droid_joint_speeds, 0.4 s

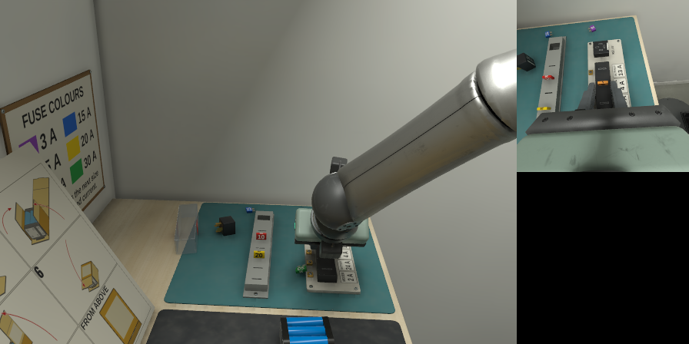R joints -38 52 -49 109 -17 33 106, 531 -152 36, 1 -71 -70, -100 0 -1, 28. Torso joints 512. Camera 603 585 464, 6 -93 -37, -100 -7 1

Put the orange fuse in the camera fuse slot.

[0.49, -0.42, 0.38, -0.02, 0.19, 0.03, -0.48, 0.75, 0.000]
